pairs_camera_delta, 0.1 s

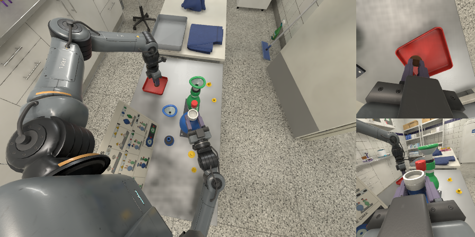R 67 -10 603, -27 -89 37, 96 -25 10, 47. L -146 -242 852, -1 38 92, -59 -75 30, 17. Base. Head 49 67. Camera 1506, 0 -39 -92

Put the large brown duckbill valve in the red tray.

R: position x=+0 y=+0 z=+0 grip=-10 | L: position x=+2 y=+2 z=+5 rotation rx=+0.1 ry=+0.3 rz=-0.2 grip=-16 | base forward=+0 left=+0 turn_left=+0.0 | head pan=-0.1 tilt=+0.0
